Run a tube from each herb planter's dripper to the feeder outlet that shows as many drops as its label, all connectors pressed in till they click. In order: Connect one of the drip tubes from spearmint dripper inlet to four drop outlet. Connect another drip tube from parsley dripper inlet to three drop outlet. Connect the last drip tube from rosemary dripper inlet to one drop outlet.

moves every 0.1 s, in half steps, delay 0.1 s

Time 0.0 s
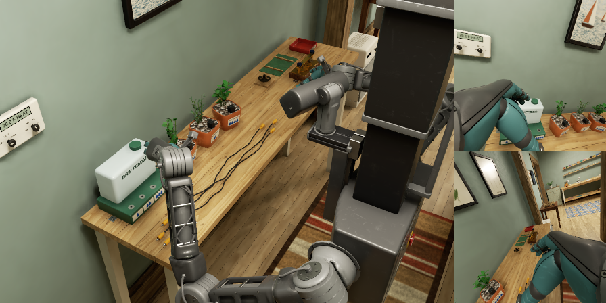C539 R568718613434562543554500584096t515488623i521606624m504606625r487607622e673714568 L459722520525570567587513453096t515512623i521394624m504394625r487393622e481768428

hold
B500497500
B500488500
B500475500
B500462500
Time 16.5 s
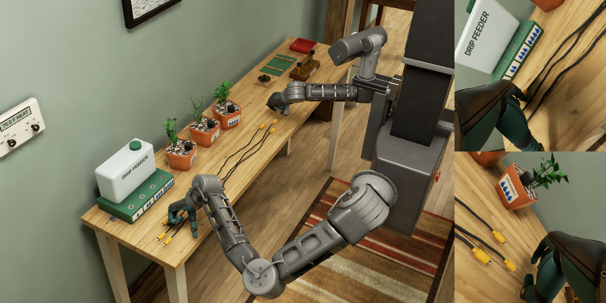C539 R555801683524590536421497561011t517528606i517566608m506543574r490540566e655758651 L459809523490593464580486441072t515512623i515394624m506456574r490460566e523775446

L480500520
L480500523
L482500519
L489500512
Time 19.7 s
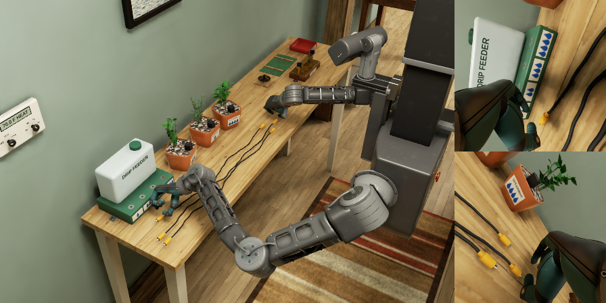C539 R552806683522590537418497557011t517528606i517566608m506543574r490540566e653760650 L439805538456579456574503433011t517472607i517434607m506456574r490460567e519773462

R497540501 L502538501
R497528501 L500530500
R499516502 L500518500
R500508500 L500510500
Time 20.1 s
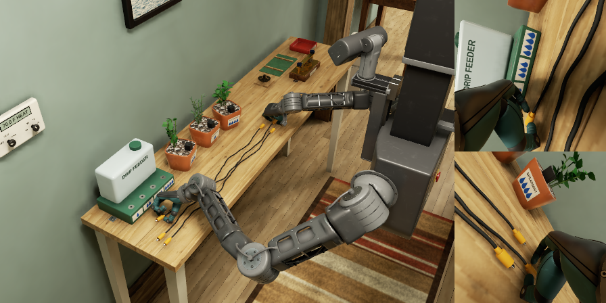C539 R551815682521590538417497555011t517528606i517566608m506543574r490540566e652763649 L439813538453578459569503427011t517472607i517434607m506456574r490460567e521775459

hold
hold
Rt501499501
Rt501504501i500495500 Lt502496500i501505500
R501506498
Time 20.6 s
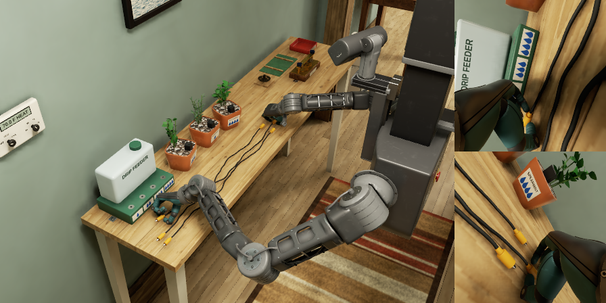C539 R551815682521590538417496555011t517528606i517566608m506543574r490540566e652763649 L439813538453579459569503428011t516471606i517434607m506456574r490460567e521776459

R502506497i501495500 Lt501496500
R503506495t501503500i501495500 Li500505500
R503504495i500495500
Rt501502500i500495500 Lt500498500i500505500
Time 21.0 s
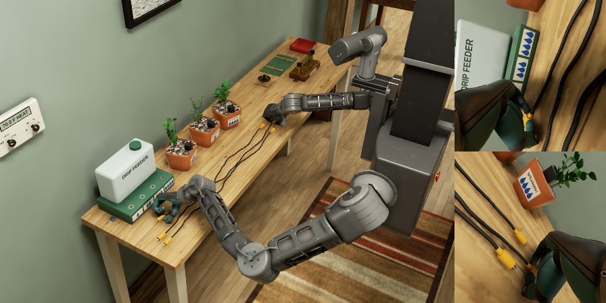C539 R551815682521590538417496555004t517532606i518559608m506543574r490540566e652764649 L439813538453579460569504428004t517467606i518440608m506456574r490460567e521776459

Rt501500499i500498499 Lt501501500i500501500
R505506496t501505497i501495497m500500497r500500498 Lt501497498i501504498m500500498r500499498
Rt502510495i502491494r500500497 Lt502492496i502508495m500500497r500500497
R504506498t502511495i502490495m500500497r500500497 Lt501489495i502511494m500500497r500500497
